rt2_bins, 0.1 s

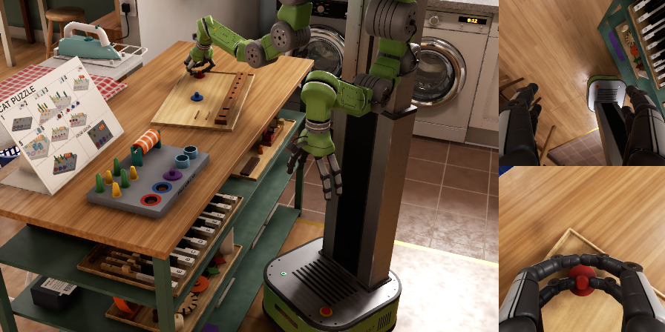R 120 -779 29, -6 -47 -88, -99 12 0, 0, tips 18 -9 131, 18 5 131, -18 17 130, -18 -17 131. L 423 308 176, 0 0 -100, 0 -100 0, 126, tips 18 74 147, 18 -74 147, -18 -74 147, -18 74 147. Base. Camera 1307 1260 1016, -49 -69 -53, -82 58 1

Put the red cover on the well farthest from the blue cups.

0 128 128 130 128 128 128 255 128 128 128 128 128 128 128 128 128 128 128 128 128 128 128 128 128 128 0 128 128 128 128 128 128 128 128 128 128 128 128 128 128 128
